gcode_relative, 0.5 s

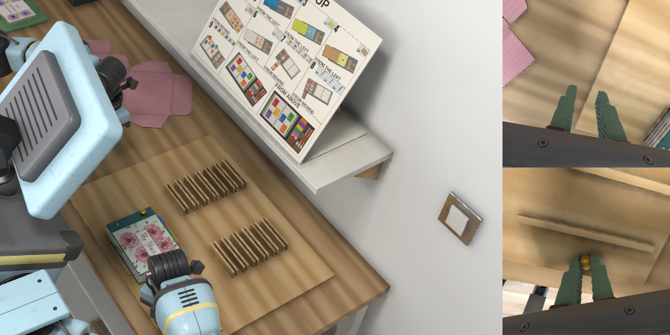R 362 -231 23, 1 0 -100, 45 -89 0, 13. L 479 265 110, 0 1 -100, 13 -99 -1, 26. Base. Camera -64 -922 1380, 45 53 -72, 82 -57 10

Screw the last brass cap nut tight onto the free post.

T1 G91 G1 X0.8 Y7.8 Z31.0 A0.0 B0.0 C5.5 S0.0
